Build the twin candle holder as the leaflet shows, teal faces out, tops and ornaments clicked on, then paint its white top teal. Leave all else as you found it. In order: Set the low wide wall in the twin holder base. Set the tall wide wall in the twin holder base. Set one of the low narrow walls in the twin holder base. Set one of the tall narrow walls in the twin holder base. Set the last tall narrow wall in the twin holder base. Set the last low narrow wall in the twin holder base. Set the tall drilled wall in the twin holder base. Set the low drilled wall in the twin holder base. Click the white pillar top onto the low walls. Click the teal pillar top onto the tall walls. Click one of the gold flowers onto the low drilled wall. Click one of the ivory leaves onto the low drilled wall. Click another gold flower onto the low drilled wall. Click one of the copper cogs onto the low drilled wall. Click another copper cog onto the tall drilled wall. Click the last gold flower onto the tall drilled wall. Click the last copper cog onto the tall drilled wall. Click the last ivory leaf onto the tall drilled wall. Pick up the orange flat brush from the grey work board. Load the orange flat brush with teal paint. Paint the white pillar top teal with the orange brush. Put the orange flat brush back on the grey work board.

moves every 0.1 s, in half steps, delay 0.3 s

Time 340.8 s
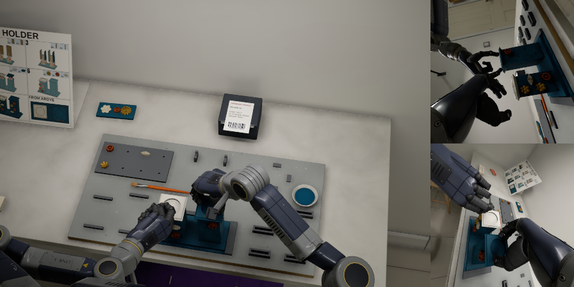C554 R488860460500600500423500564042t515518624i523575625m506575625r490540566l479539559e565835397 L452862456484544588407522472035t515478624i524429625m506429625r490460566l478460559e361849423

L458502559477480484500
Ri500501501 L458504559477480484500
L458506561478478482500
L458508561478478482500
L460510560479478484500e496494499
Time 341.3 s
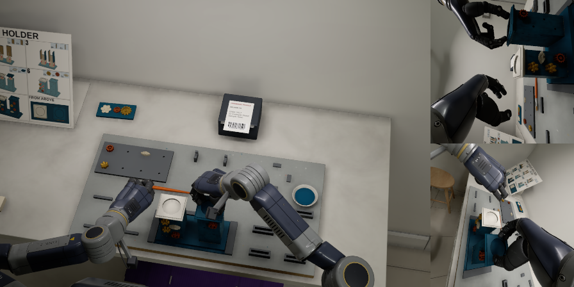C554 R488860460500600500423500564041t515519624i524574625m506576625r490540566l479539559e565835397 L438863472477566572419528448035t515478624i524429625m506429625r490460566l478460559e353849416

Ri499501500m501500501 L461512562479478484500
Ri499502500 L463514562476480482500
L463516562476480482500
L463518562479478484500
L465522561479478484500
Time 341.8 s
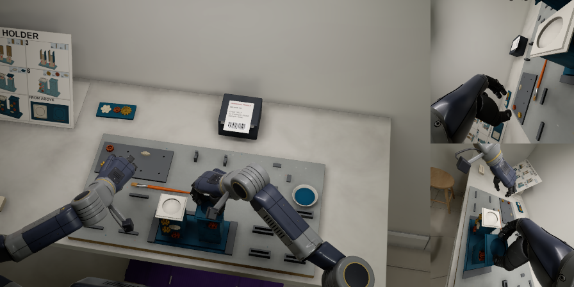C554 R488860460500600500423500564042t515519624i524574625m506576625r490540566l479539559e565835397 L427867488476583551437527427035t515478624i524429625m506429625r490460566l478460559e351848414

L466526559478478482500
Ri500499500m500500501 L466528559478478482500e520498519
L468534557479478484500e522494522
L471540554479480484500
L476544545479480484500
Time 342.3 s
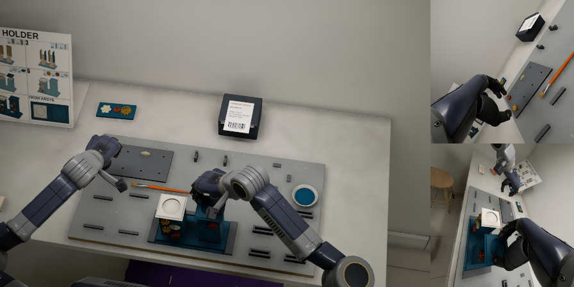C554 R488860460500600500423500564043t515518624i523576625m507576625r490540566l479539559e565835397 L417874504484595526458518411035t515478624i524429625m506429625r490460566l478460559e355849418

Rm499500500 L481548532481480485500
Rt504496500 L488546521485484486500
L494536513490488490500
L497520507493492495500
Rt504497501i501501500
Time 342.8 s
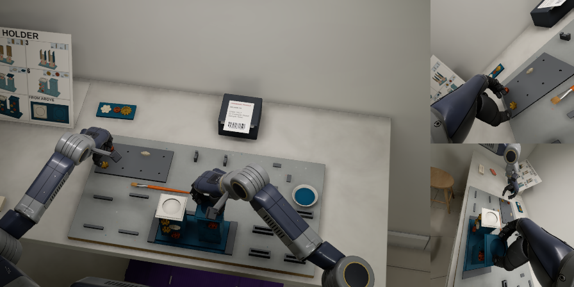C554 R488860460500600500423500564043t515518625i523575625m506575625r490540566l479539559e565835397 L410886516496600504478504403035t515478624i524429625m506429625r490460566l478460559e362850424

hold
Rm500500501
Rt504497501
hold
L502500500
L500508500
L500524500
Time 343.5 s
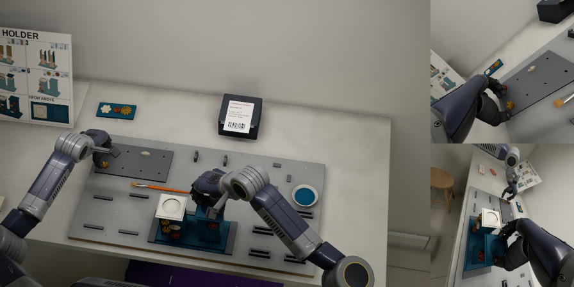C554 R488860460500600500423500564043t515518624i524576625m506576625r490540566l479539559e565835397 L409890517500600500483500402035t515478624i524429625m506429625r490460566l478460559e365852425

L500534500
Rt504498500 L500532500
L500522498
L502510498
hold
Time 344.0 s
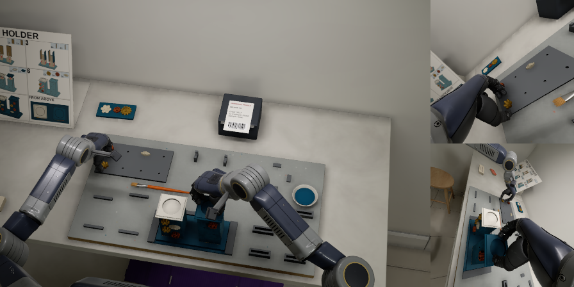C554 R488860460500600501423500564043t515518624i524576625m506576625r490540566l479539559e565835397 L409895517500600500483500402035t515478624i524429625m506429625r490460566l478460559e365854424

hold
Rt504499501 Lt500495500i500505500m500505500
hold
Rm501500500 Lt500495500i500505500m500505500
Lt500495500i500505500m500505500
Lt500495500i500505500m500505500
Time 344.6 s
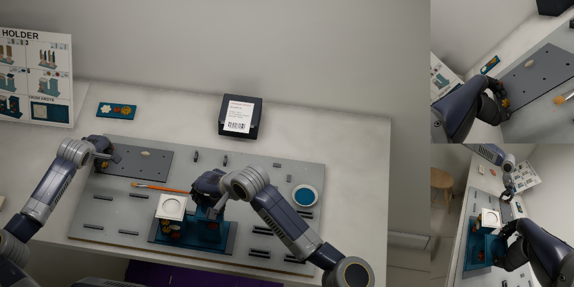C554 R488860460500600501423499564043t515518624i524576625m506576625r490540566l479539559e565835397 L409897517500600500483500402030t515476625i524431625m506431625r490460566l478460559e366856424

Rm500499501 L500502500t500494500i500505500m500505500
Ri500499500 Lt500494500i500505500m500505500
Lt500493500i500501500m501503500
Lt500493500m501500500
Rm500499500 Lt500494498i500503499m500502499
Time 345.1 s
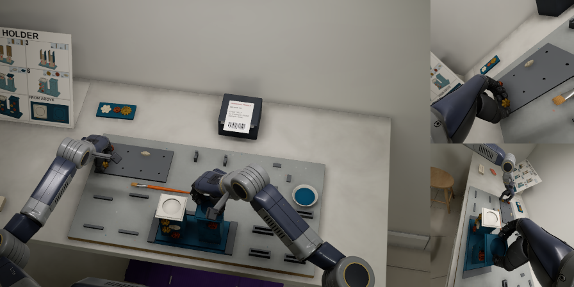C554 R488860460500600500423500564042t515519624i524576625m507576625r490540566l479539559e565835397 L409897517500600500483500402018t515471625i524438626m506438626r490460566l478460559e366855424

Lt500491497i499506499m499505498r500500498l501500499
Lt501487496i499508498m499508497r500500497l501500497
Lt501487496
Lt501486496i499507498r500500497
Lr500500497l501500498
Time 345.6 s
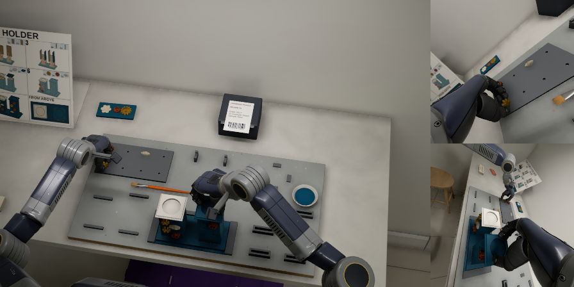C554 R488860460500600501423500564042t515518624i524575625m507576625r490540566l479539559e565835397 L409897517500600500482500402015t515469625i524439626m506439626r490460565l479460559e366855424

Ri499501500m500498500 Ll501499498
Lr500500497l500500498
Lt501490497l501501500
Ll501501500
Rm499498501 Ll501501500
Rt503499501 Ll501501500
